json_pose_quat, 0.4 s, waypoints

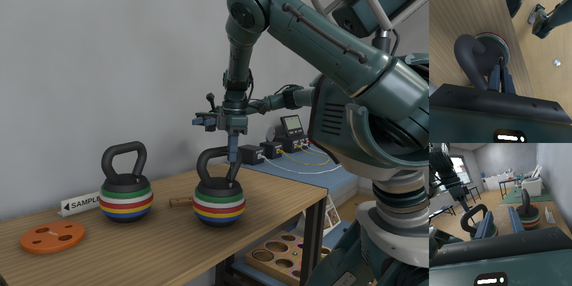R 476 -326 264, 25 97 -1, 97 -25 0, 34. L 349 -90 205, 2 -2 -100, -29 96 -3, 6. Base. Camera 304 751 412, 11 -97 -20, -99 -12 3
{"right": {"position": [0.476, -0.326, 0.264], "rotation": [0.430, -0.561, -0.436, -0.557], "gripper": 0.034}, "left": {"position": [0.349, -0.090, 0.205], "rotation": [0.009, -0.146, 0.989, -0.014], "gripper": 0.006}, "base": [0.000, 0.000, 0.000]}

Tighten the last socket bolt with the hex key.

{"left": {"position": [0.349, -0.088, 0.204], "rotation": [0.015, 0.322, 0.946, -0.009], "gripper": 0.000}}
